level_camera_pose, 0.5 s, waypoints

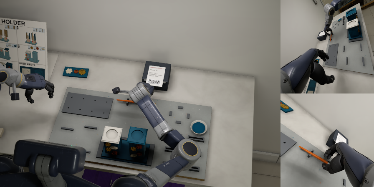R -25 1562 1088, -1 100 0, 17 0 99, 20, tips 15 29 125, 23 64 126, 6 64 126, -10 40 66, -22 39 60. L -426 1400 992, 0 100 1, -91 0 -42, 60, tips 14 -9 124, 24 -84 125, 6 -84 125, -10 -40 66, -21 -39 60. Base. Camera 1621, -1 81 58, 100 2 0
R494891522499600500517500599020t500500500i500500500m500500500r500500500l500500500 L394850498500600501409500458060t500500500i500500500m500500500r500500500l500500500 B500500500

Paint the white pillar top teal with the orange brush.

R494894522498600500513500599020i500501500m500501500l501499499 Li501501500r500499499
